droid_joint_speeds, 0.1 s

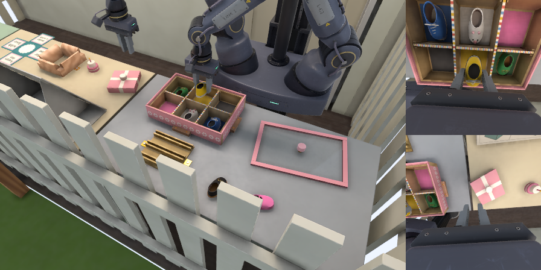R joints 21 3 -18 101 -16 64 -34, 309 -482 181, 0 0 -100, 0 -100 0, 20. L joints -63 54 -2 92 -10 52 67, 275 -191 80, 0 0 -100, -3 -100 0, 39. Torso joints 477. Base. Camera 937 190 732, -55 -32 -77, -47 88 -4

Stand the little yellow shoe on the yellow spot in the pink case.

[0.00, 0.00, 0.00, 0.00, 0.00, 0.00, 0.00, 0.82, 0.02, 0.31, -0.03, 0.06, -0.03, -0.37, 0.03, 0.68, 0.000, 0.000, 0.000, 0.00]
